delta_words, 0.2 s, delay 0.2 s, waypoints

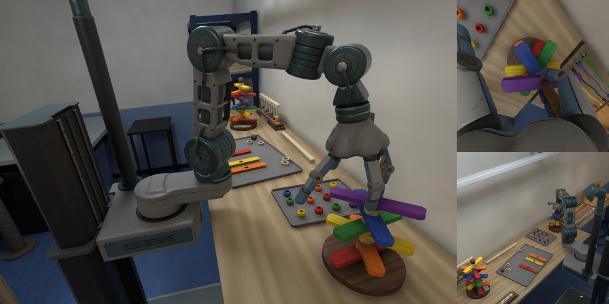R 254 312 428, 16 98 -14, 5 -15 -99, 139, tips 0 -126 136, 32 0 163, 0 32 163, -126 0 136. Base. Camera 498, -3 42 91, 100 8 0

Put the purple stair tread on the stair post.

R left 1 down 7 tipnear 5 tipright 5 close 15t500501500i495500499m500494499r499500499 B500500500
